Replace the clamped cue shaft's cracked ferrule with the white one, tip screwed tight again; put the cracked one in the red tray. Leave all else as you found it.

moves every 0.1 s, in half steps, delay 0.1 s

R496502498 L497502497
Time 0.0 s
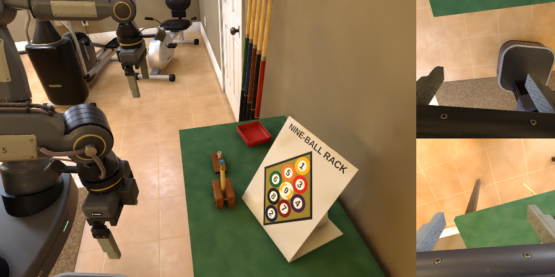C538 R448622335500600500506500600110e378537301 L438607453500600500494500400110e358537436

L497500497 B503502501
B512508503
B524516506
B535523508
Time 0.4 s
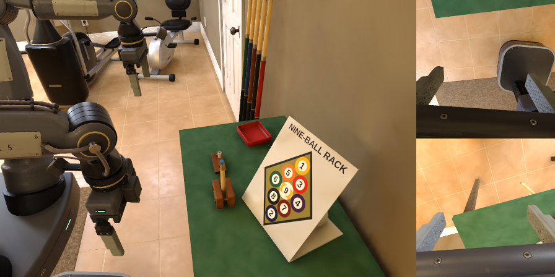C538 R451621337500600500505500600110e381537302 L440607455500600500495500400110e360537438

B544529510
B548532511
B551534513
B550534513
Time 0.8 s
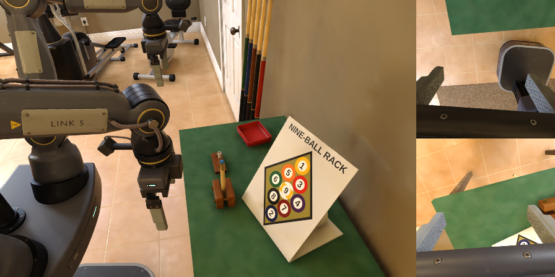C538 R474622355500600500502500600110e409538320 L459608472500600500498500400110e384538453

B546531511
B538526509
B528518507
B517511504
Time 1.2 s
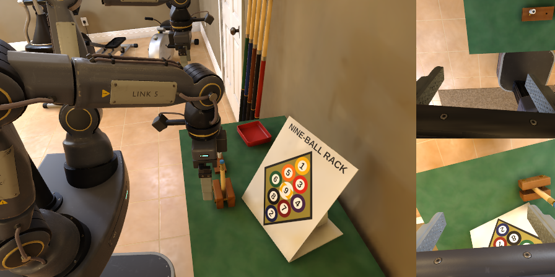C538 R490622368500600500499500600110e424538330 L472608485500600500501500400110e396538462

hold
hold
hold
hold
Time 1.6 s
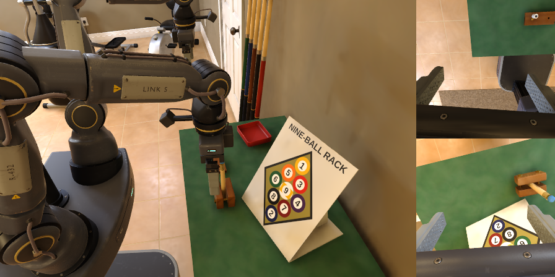C538 R492622370500600500499500600110e428538333 L474607487500600500501500400110e399538465

hold
hold
hold
R499502511500542500460
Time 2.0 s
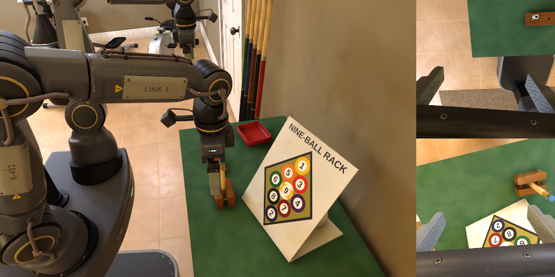C538 R493622370500600500499500600110e428538333 L474608487500600500501500400110e400538465

R501508528500584500460
R505512549500604500460
R507516560500606500500
R507520568500606500460
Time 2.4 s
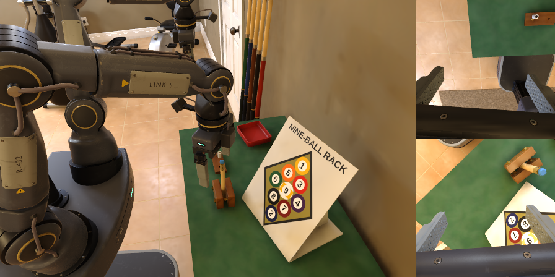C538 R494624377500600500554500584099e429538339 L474608487500600500501500400110e400538465

R507524571500604500460
R507526571499604498460
R506528567500604497460
R504528555502604499500
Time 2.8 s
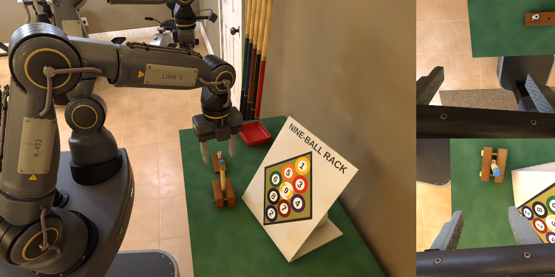C538 R496630393499600499597501524053e432542356 L474608487500600500501500400110e400538465

R504526544502606499500
R502522530502606499500
R502516520502596499500
R499510508500562500500
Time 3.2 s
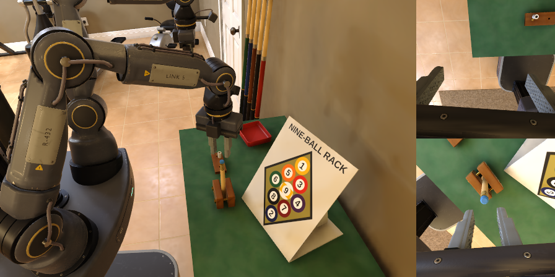C538 R497635402500600500582500442030e430548371 L474608487500600500501500400110e400538465

R498504501
R497500500
hold
hold
R499498498
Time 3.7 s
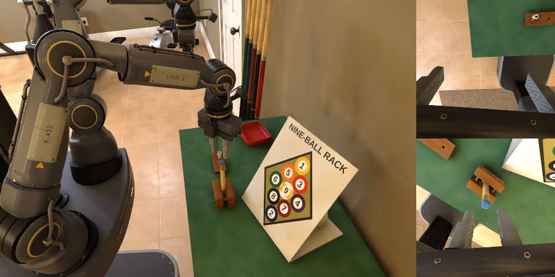C538 R497636403500600500576500435030e430548373 L474608487500600500501500400110e400538465

R499500498
R499514498
R500528500
R500534500
R500532497
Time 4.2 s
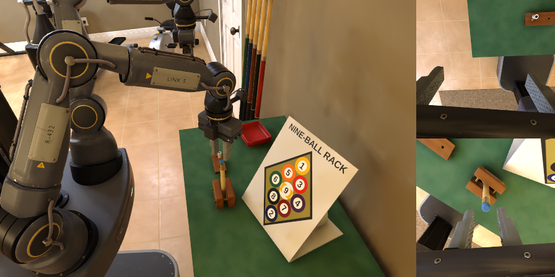C538 R497639403500600500576500435030e431549374 L474608487500600500501500400110e400538465

R499524496502498499500
R499516498
R497508500
hold
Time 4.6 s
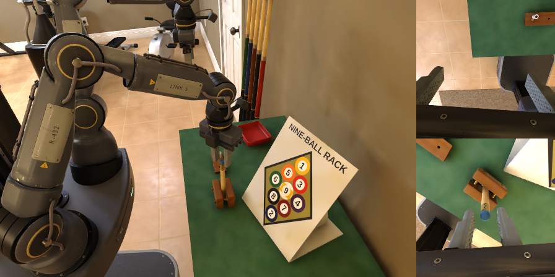C538 R497645403500600500576500435030e433551375 L474608487500600500501500400110e400538465

hold
R497498497500500500470
hold
hold
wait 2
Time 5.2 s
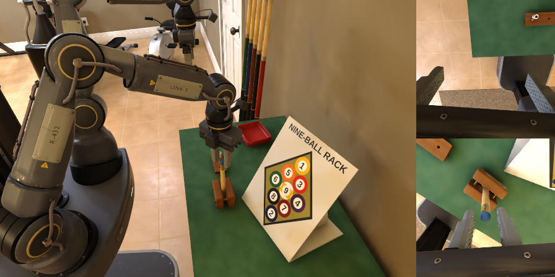C538 R497645403500600500576500435030e433551375 L474608487500600500501500400110e400538465

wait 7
R497498497
hold
hold
R497498497500452500500
R497498497500404500500
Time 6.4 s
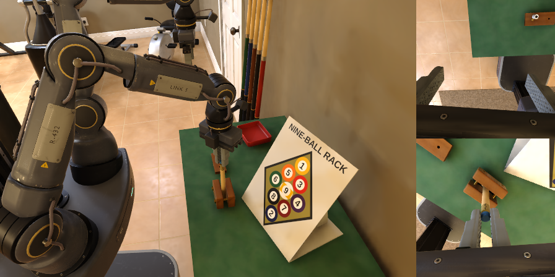C538 R497645403500600500576500435012e433551375 L474608487500600500501500400110e400538465

R497498497500386500500
R496498498500382500500
R496498498500384500500
R496498498500382500500
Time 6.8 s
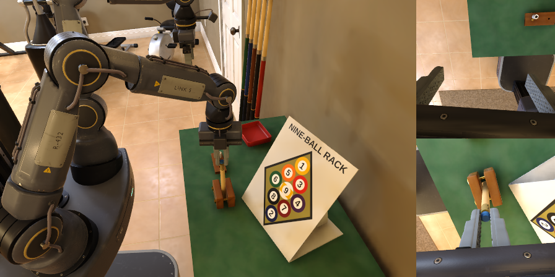C538 R497645403500600500600500505012e437550368 L474608487500600500501500400110e400538465

R496498498500382500500
R496496498500382500500
R495496497500382500500
R495498497501384502500
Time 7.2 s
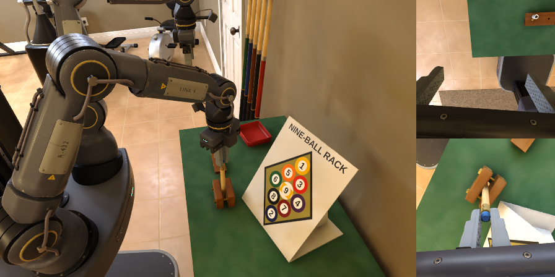C538 R497645403501600500561500580012e442549361 L474608487500600500501500400110e400538465

R495498497500382503500
R495498497498384501500
R495496497498382501500
R495496497498384501500
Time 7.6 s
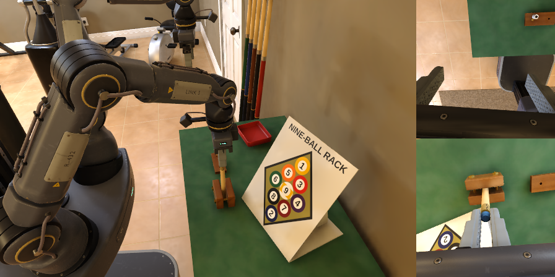C538 R497645403501600500480500598012e447550354 L474608487500600500501500400110e400538465

R495496497498382501500
R496496495500382500500
R496498495500384500500
R496498495498382501500
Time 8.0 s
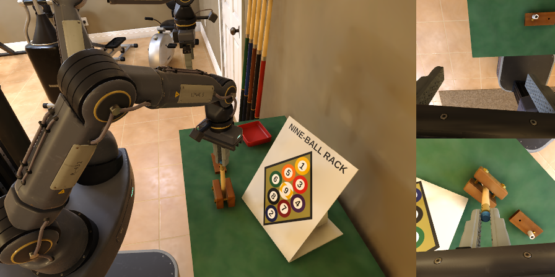C538 R497645403501600500413501550012e451552348 L474608487500600500501500400110e400538465

R496496495498384501500
R496496495498382501500
R496496495500384500500
R496496495500384500500
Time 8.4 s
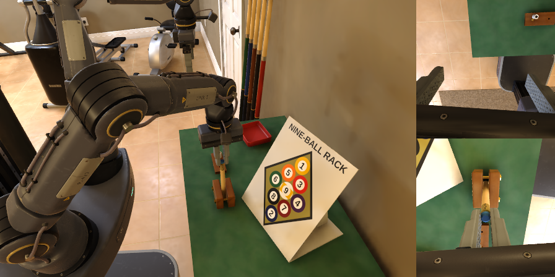C538 R497645403500600500406500466012e456556343 L474608487500600500501500400110e400538465

R496496495500382500500
R496496495500384500500
R496496495500384500500
R496494495500384500500
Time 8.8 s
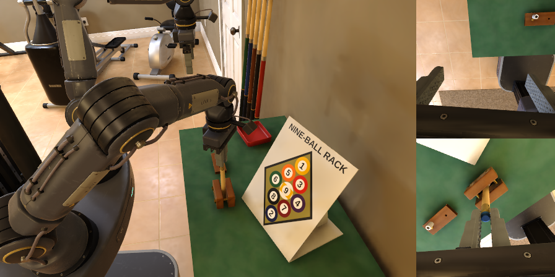C538 R497645403500600500464500407012e460560339 L474608487500600500501500400110e400538465

R497494497500382500500
R497492497500384500500
R497492497500382500500
R497490497500392500500
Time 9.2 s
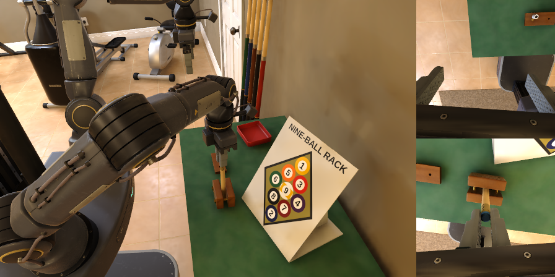C538 R497645403500600500547500412012e464564335 L474608487500600500501500400110e400538465

R497490497500432500500
R497490497500474500500
hold
hold
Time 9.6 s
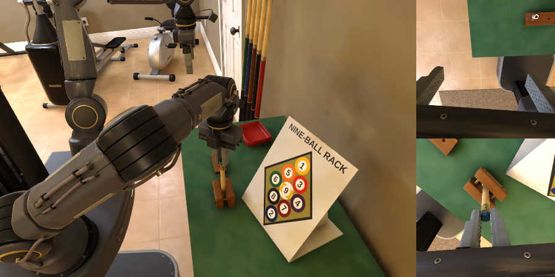C538 R497645403500600500585500447012e467567333 L474608487500600500501500400110e399538465

R497490497500502500510
R497490497500502500509
hold
hold
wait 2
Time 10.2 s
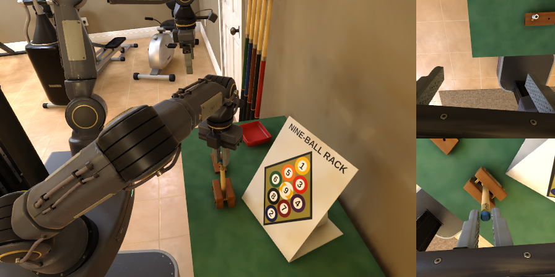C538 R497644403500600500585500447021e466567333 L474608487500600500501500400110e400538465

R499500498500508500500
R499500498500548500500
R496500498500592500500
R496500498500612500500
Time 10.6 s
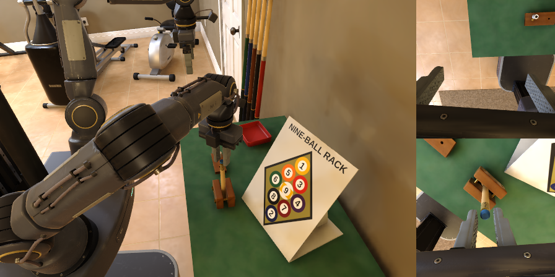C538 R497644403500600500577500436021e466566333 L474608487500600500501500400110e400538465

R499498498500616500500
R499498498500618500500
R499498498500618500500
R497500497500616500500
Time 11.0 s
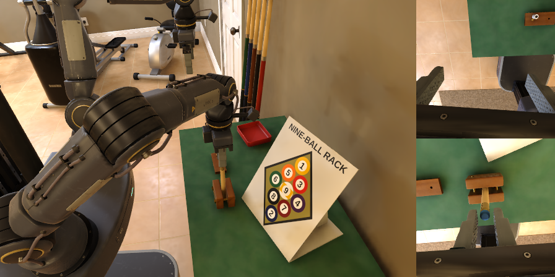C538 R497644403500600500503500400021e462561337 L474608487500600500501500400110e400538465

R499500498500616500500
R499500498500618500500
R499498498500618500500
R497498497500616500500
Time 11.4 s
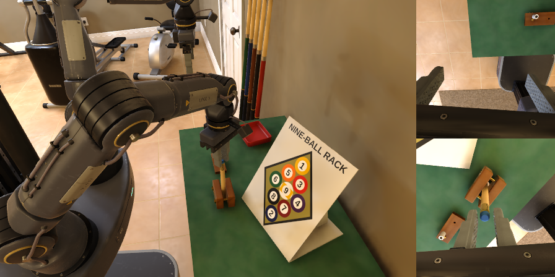C538 R497644403500600500426500432021e457557342 L474608487500600500501500400110e400538465

R496498498500616500500
R497498500500618500500
R499498498500616500500
R500500497500618500500
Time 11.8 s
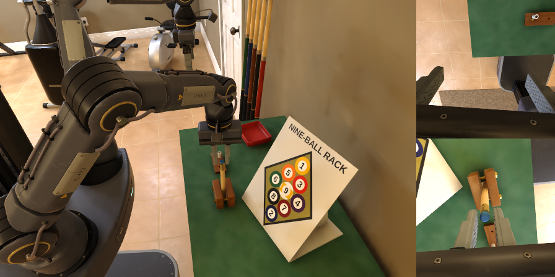C538 R497644403500600500402500521021e452553348 L474608487500600500501500400110e400538465

R497500497500618500500
R497498497500616500500
R497498497500618500500
R499500498500618500500
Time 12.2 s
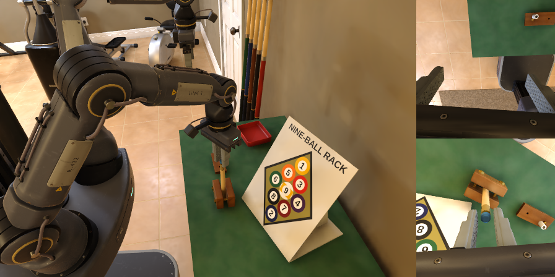C538 R497644403500600500453500588021e447550353 L474608487500600500501500400110e400538465

R499500498500618500500
R499498498500618500500
R497498497500614500500
R497500497500614500500
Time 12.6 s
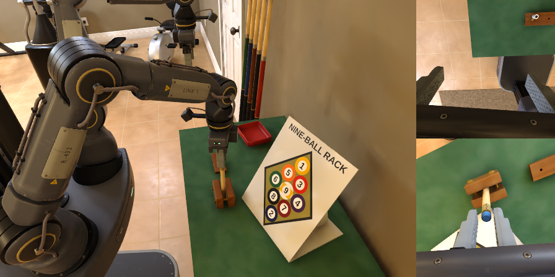C538 R497645403500600500536500593021e442549360 L474608487500600500501500400110e400538465

R496500498500616500500
R497500500500616500500
R499500498500618500500
R499500498500618500500
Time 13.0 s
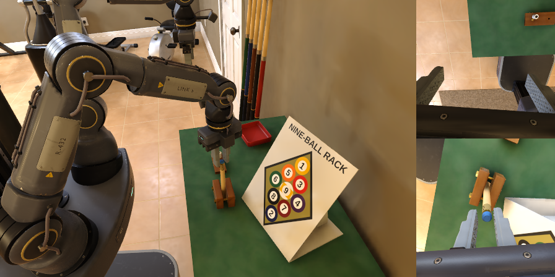C538 R497645403500600500590500544021e439549365 L474608487500600500501500400110e400538465

R497500497499618498500
R497498497499616498500
R499498498500610500479
R499498498502570499500
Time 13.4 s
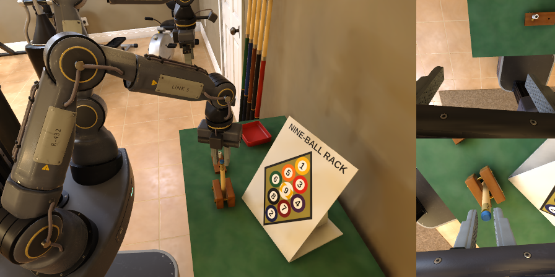C538 R497645403500600500592500461021e434550373 L474608487500600500501500400110e400538465

hold
R497500497500504500500
R497500497500492500500
R497500497500452500500
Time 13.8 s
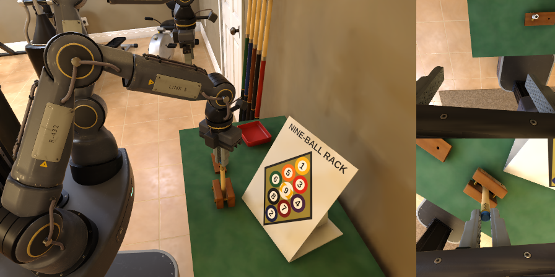C538 R497645403501600500575500434012e432551376 L474608487500600500501500400110e400538465

R497500497500408500500
R496500498500386500500
R496500498500384500500
R496500498498384501500
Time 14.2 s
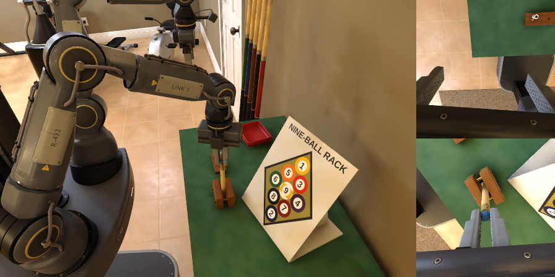C538 R497645403501600500600499493012e436549369 L474608487500600500501500400110e400538465

R496500498498382501500
R496500498500384500500
R496500498501382502500
R495500497500382503500
